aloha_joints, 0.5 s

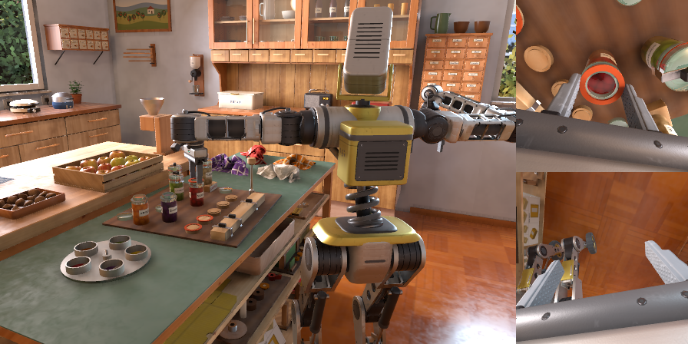R joints 9 87 10 128 -80 107 -140, 295 -360 228, 0 0 -100, 0 -100 0, 110. L joints 92 89 -98 95 89 -83 121, 360 510 116, 0 0 -100, 91 41 1, 56. Torso joints 405. Base. Camera -1090 438 555, 95 -11 -28, -11 -99 1
[1.603, 1.561, -1.715, 1.666, 1.556, -1.456, 2.105, 0.51, 0.157, 1.512, 0.180, 2.238, -1.404, 1.871, -2.449, 1.00, 0.405, 0.000, 0.000, 0.000]

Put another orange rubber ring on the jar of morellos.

[1.587, 1.559, -1.724, 1.664, 1.554, -1.430, 2.106, 0.49, 0.157, 1.512, 0.180, 2.238, -1.404, 1.870, -2.449, 1.00, 0.405, 0.000, 0.000, 0.000]
